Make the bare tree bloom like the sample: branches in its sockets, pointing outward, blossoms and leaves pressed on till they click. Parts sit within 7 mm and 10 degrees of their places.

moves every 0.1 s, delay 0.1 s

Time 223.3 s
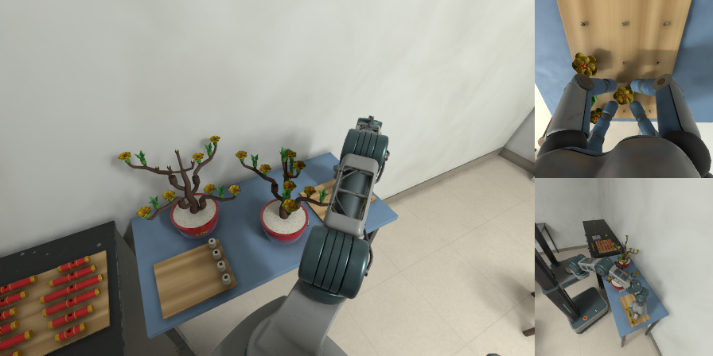C544 R585689431500600500532500595039t500471658i529500658m500529658r471500658e558597369 E455544

hold
Rt500505500i494500500m500494500r506500500
Rt500501499i497500499m500498499r503500499
Rt500504498i492500497m500493497r507500497
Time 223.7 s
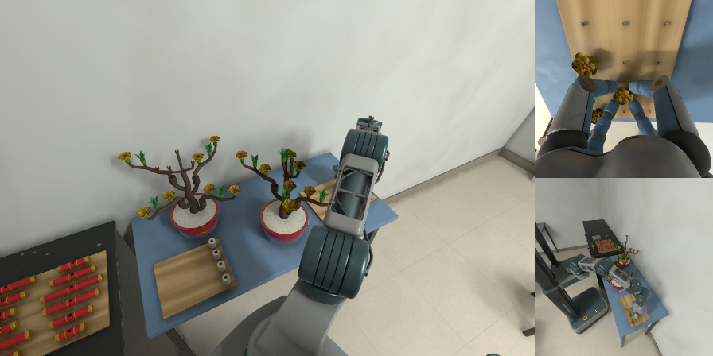C544 R585689431500600500531500595031t500475658i525500659m500525658r475500658e558597369 E455544

Rt500507496i488500494m500489494r512500494
Rt500508497i486500494m500487494r513500494
Ri487500494
R500496500
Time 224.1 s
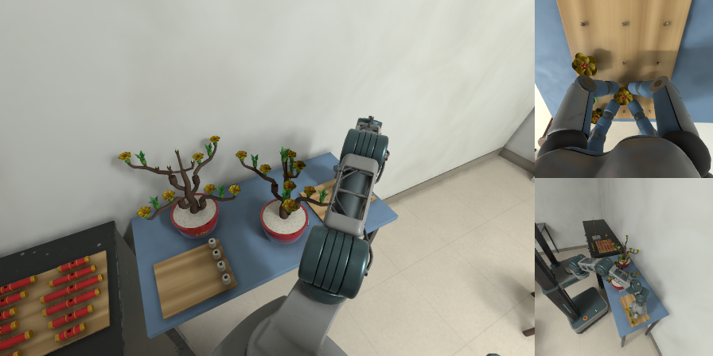C544 R585689431500600500532500595028t500476657i523500657m500523657r477500657e558597369 E455544

R500489500
R496480499i489500495
R489472499
R480466499500502501500
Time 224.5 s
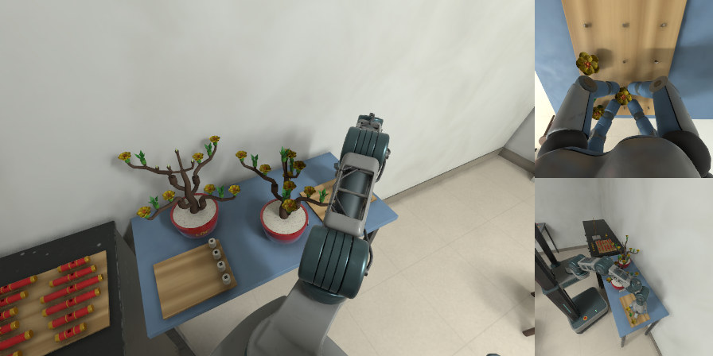C544 R585685430500600500532500595026t500477657i522500657m500522657r478500657e558594368 E455544

R472461498500504501500
R467458497500505500500
R463457496499505500500e480472488
R462458496499506500500e480476488
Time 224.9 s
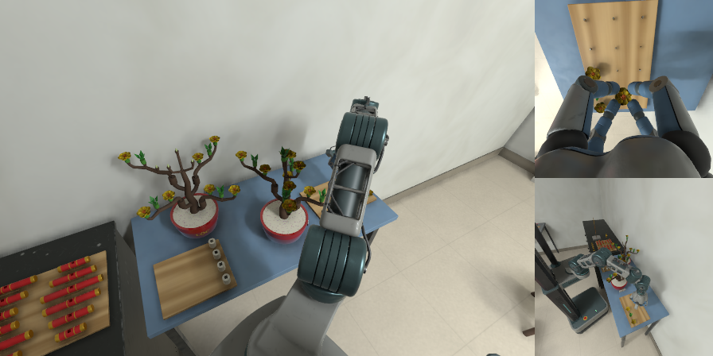C544 R574669430500600501536499593026t500477657i522500657m500522657r478500657e551582365 E455544

R463460496499506500500
R461460497501506500500
R460460497503506500500
R460461495504506501500
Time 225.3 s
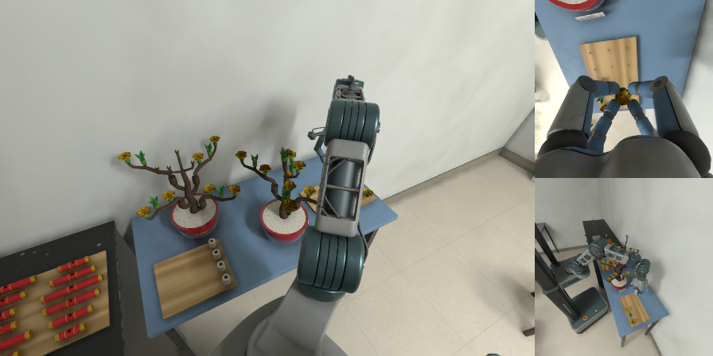C544 R558652428501600501544499590026t500477657i522500657m500522657r478500657e542572359 E455544

R460463494505506501500
R458464494506507501500
R456465493507507502500
R456467492507507503500
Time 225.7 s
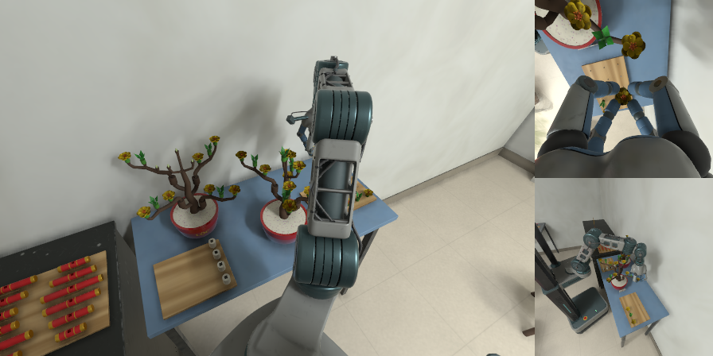C544 R541636427500600509552492585026t500477657i522500657m500522657r478500657e533562349 E455544

R455469490506507503500
R454471489505506504500e488490477
R453473489505506504500e491492478
R453475488505507505500
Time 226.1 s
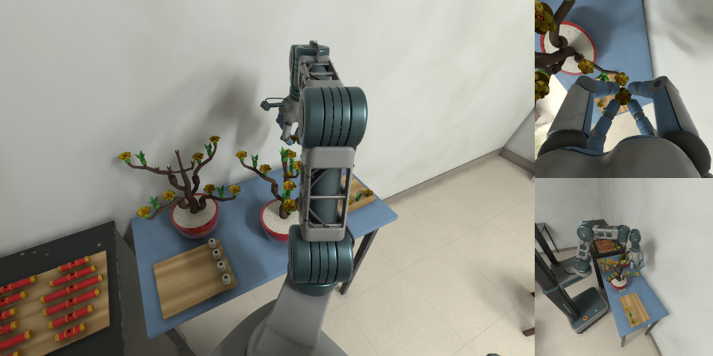C544 R522622423498598519561486578026t500477657i522500657m500522657r478500657e526556339 E455544

R451477487505507506500
R450479486504506507500
R450481485503506507500
R451483484502506507500
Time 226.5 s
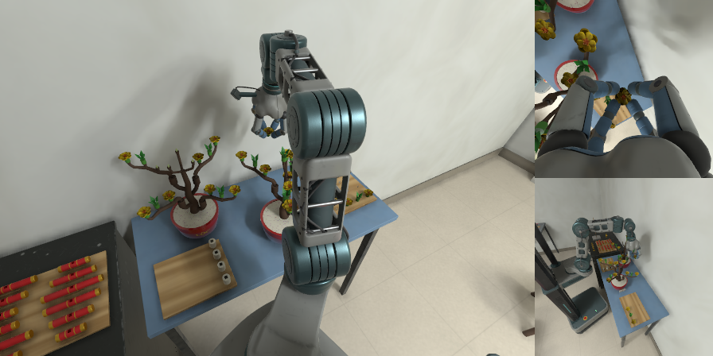C544 R501612418492596527570486570026t500477657i522500657m500522657r478500657e522553330 E455544

R449485484501506507500
R449486484501505508500
R449488484501505508500
R449490483501505508500
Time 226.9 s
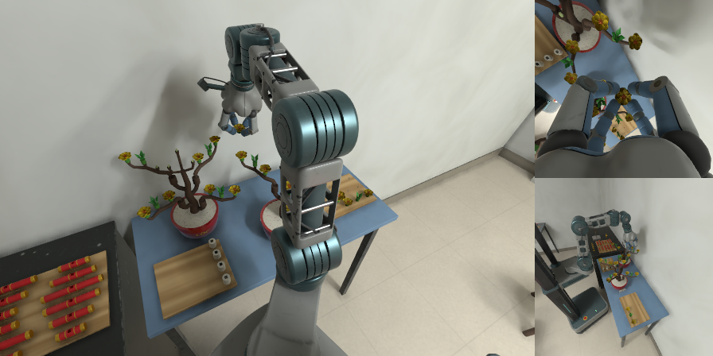C544 R479606412485594530577492564026t500477657i522500657m500522657r478500657e517553326 E455544

R447492483500505508500
R447495484499505508500
R447499485498505507500
R449503485496504505500
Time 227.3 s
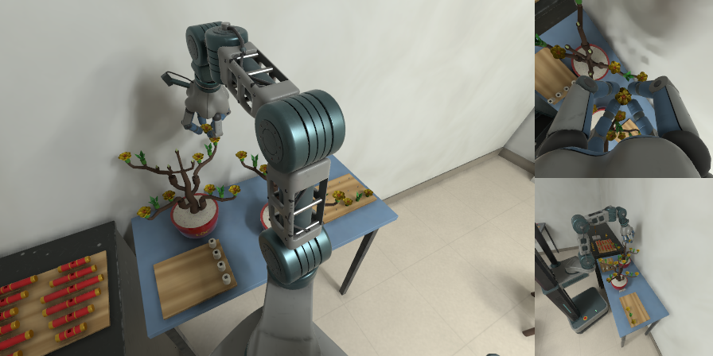C544 R457602405477592532582501558026t500477657i522500657m500522657r478500657e511552324 E455544

R451507486493504502500
R457511489491503498500
R463514492488503493500
R467516493486503489500
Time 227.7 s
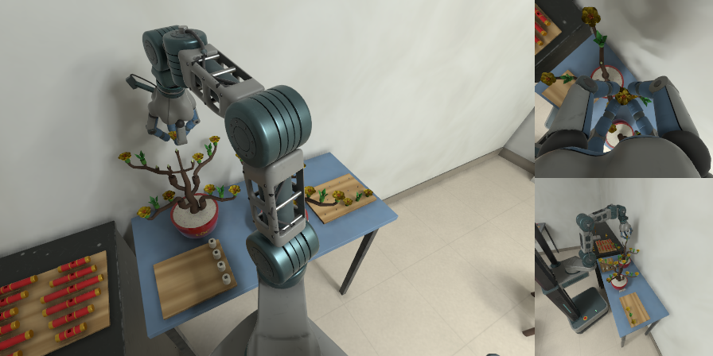C544 R436605399476594525585508552026t500477657i522500657m500522657r478500657e500553330 E455544

R469517494486503488500e451520535
R472519495488502488500e455528533
R478523496490502489500e459528525
R484520496493501492500
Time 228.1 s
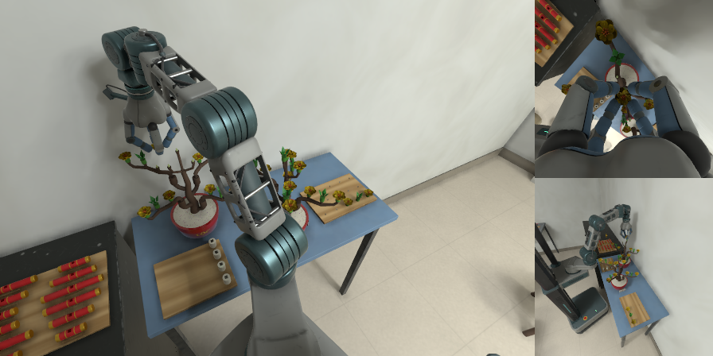C544 R424612396493600507588503547026t500477657i522500657m500522657r478500657e480561343 E455544

hold
hold
R502499500
hold
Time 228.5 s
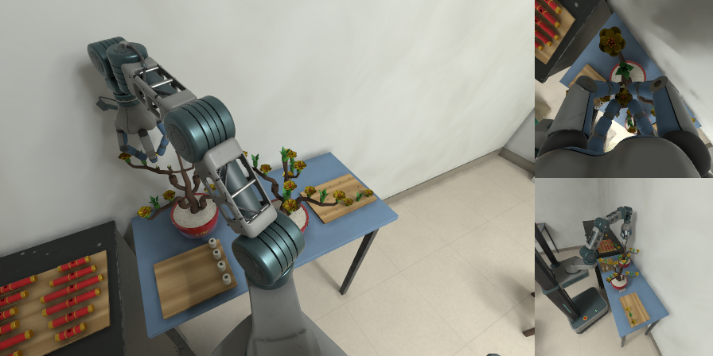C544 R420617395500600500589500546026t500477657i522500657m500522657r478500657e472566347 E455544

R500503500
R503506500
R504509500
R502511500499500500500
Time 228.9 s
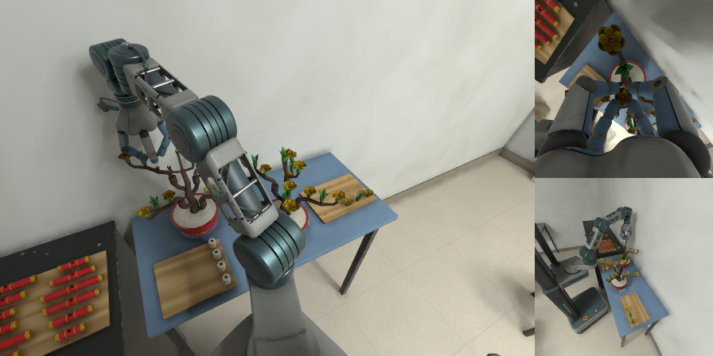C544 R420618395500600501589500546026t500477657i522500657m500522657r478500657e473566347 E455544

R500511500e500502499
R499510500
R500507500
Re501507502
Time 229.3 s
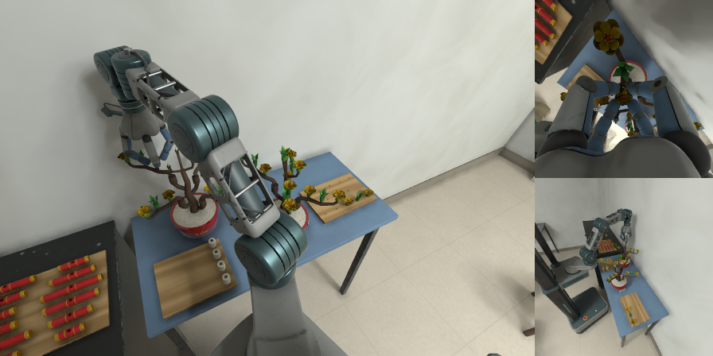C544 R420621395500600500589500546025t500477656i522500657m500522657r478500657e474566347 E455544

Re501507502
Re500508502
Re500508503
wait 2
R499502500
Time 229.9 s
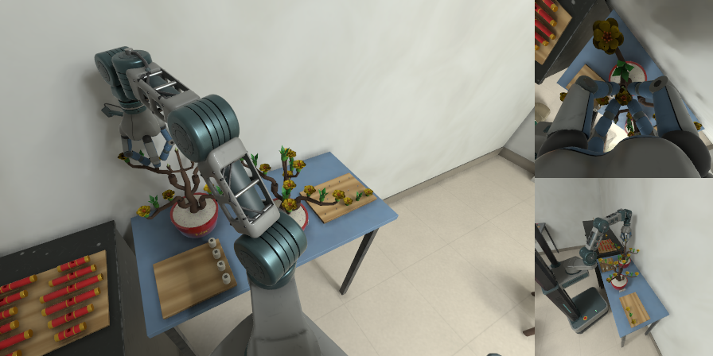C544 R420622395500600500589500546025t500478656i522500657m500522656r478500657e474566347 E455544

R499498500
R498496500
R497495500
R498496500
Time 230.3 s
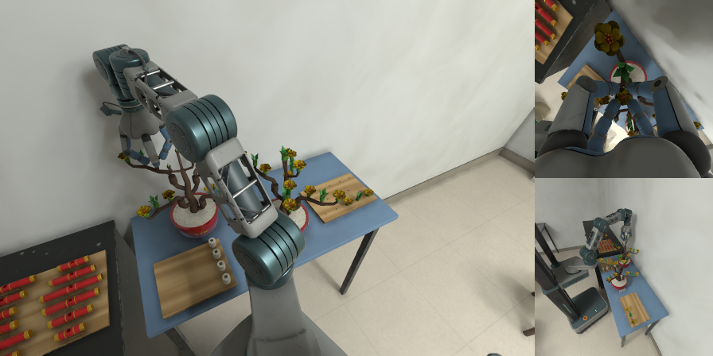C544 R420620395500600500589500546026t500477657i522500657m500522656r478500657e473565347 E455544

hold
hold
R500501500
R500503500e499496496
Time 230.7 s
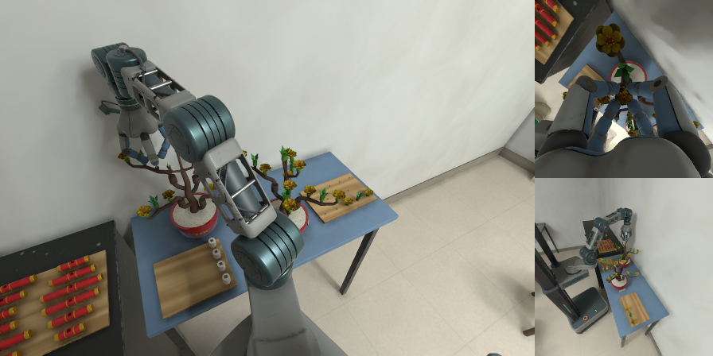C544 R420620395500600500589500546026t500477657i522500657m500522656r478500657e472566347 E455544

R500504500e499495494
R500505499e499495495
R500506500e500496496
R501506500e500496497
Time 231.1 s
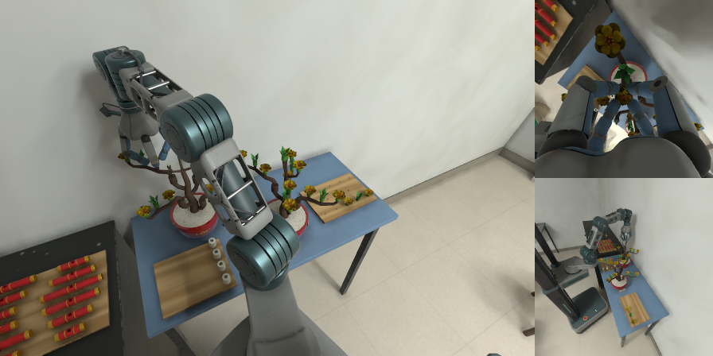C544 R420622395500600500589500546026t500477657i522500657m500522656r478500657e471564345 E455544

R500504500
hold
hold
hold
